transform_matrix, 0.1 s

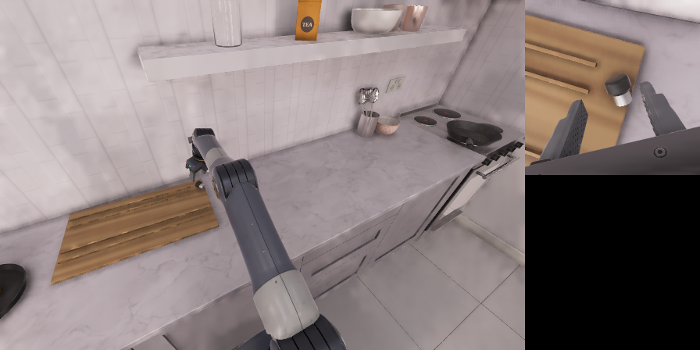R 804 25 97, 32 19 -93, 49 -87 -1, 56. Base. Camera 18 114 701, 69 -36 -63, -46 -89 0
matrix: 0.811 0.493 0.316 0.804 0.456 -0.870 0.188 0.025 0.368 -0.008 -0.930 0.097; gripper: 0.056
base: 0.000 0.000 0.000

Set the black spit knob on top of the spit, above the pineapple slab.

matrix: 0.810 0.493 0.316 0.804 0.456 -0.870 0.188 0.023 0.368 -0.008 -0.930 0.087
